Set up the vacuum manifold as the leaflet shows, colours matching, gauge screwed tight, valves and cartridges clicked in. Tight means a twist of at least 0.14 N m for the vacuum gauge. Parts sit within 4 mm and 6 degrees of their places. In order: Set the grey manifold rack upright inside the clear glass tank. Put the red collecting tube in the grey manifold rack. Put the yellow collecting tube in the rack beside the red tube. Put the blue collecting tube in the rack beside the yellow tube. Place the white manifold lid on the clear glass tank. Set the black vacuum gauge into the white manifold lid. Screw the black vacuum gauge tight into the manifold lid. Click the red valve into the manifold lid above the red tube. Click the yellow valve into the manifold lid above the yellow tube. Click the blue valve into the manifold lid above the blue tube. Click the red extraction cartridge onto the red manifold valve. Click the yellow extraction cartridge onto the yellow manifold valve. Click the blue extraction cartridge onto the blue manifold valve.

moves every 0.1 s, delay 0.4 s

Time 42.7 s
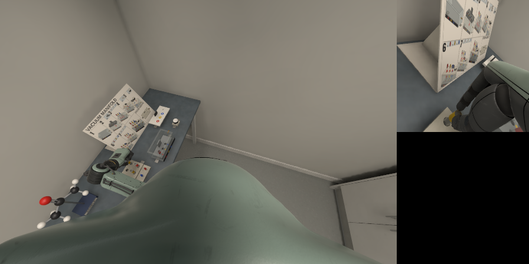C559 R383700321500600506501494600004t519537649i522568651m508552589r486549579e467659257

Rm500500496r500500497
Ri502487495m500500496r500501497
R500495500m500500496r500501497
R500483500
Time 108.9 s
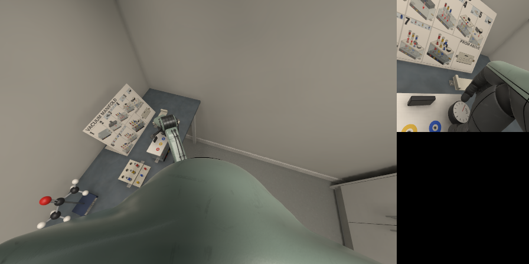C559 R437687367499600502432497573031t519521649i520590650m508552589r487548579e488660272

R500499500499481501500
hold
R500500499499499500500
hold
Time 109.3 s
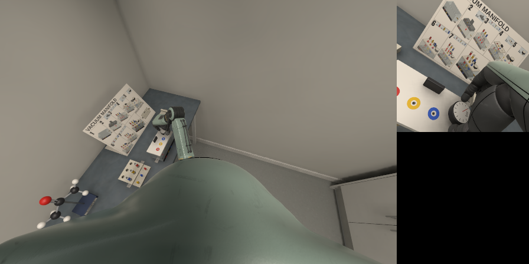C559 R437687367498600501404498529031t519521649i520590650m508552589r487548579e488656284

R500500500t500502500i500498500
R500500501500502499500t500505500i500495500
R501500500500504499500t500505500
R500500499500503500500t500504500i500495500
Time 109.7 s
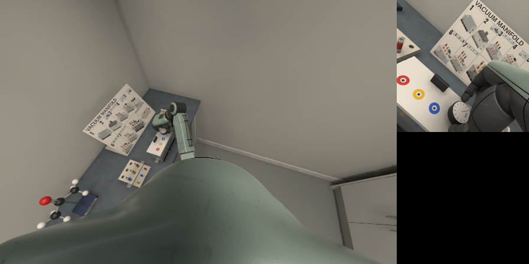C559 R437686367497600500402497518031t519521649i520590650m508552589r487548579e488655286

R500500499t500499500i500495500
Ri500495500
R500500500500501500500t500503499i500497499
R500500500500502500500t501510498i501491498m500500498r500501498
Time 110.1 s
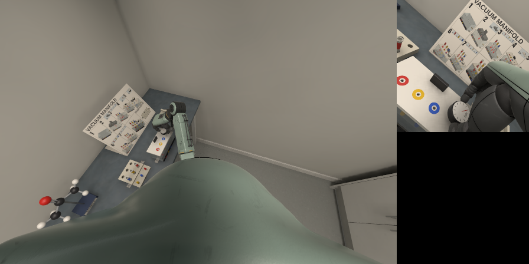C559 R438687367498600500402498522025t519526649i520586650m508552589r487548579e488655285

R500500500500505500500t501516497i502486496m500500496r500500496
R500500500500516500500t502517497i503484496
R500500500500528500500t502517497m500500496r500500497
R501500500500533500500m500500496r500500497
